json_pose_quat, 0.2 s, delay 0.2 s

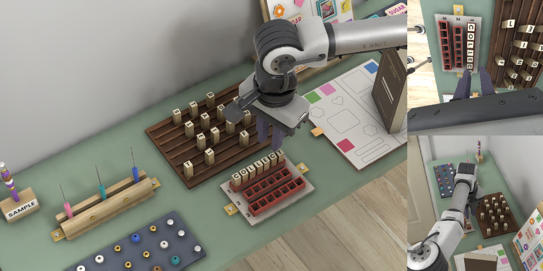R 713 20 829, 0 0 -100, 99 12 0, 19. Camera 247 573 1769, 46 -40 -79, -67 -74 -2
{"arm": {"position": [0.713, 0.020, 0.829], "rotation": [0.001, -0.662, -0.749, 0.000], "gripper": 0.019}}

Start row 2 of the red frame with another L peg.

{"arm": {"position": [0.758, 0.067, 0.831], "rotation": [-0.002, -0.300, -0.954, 0.001]}}
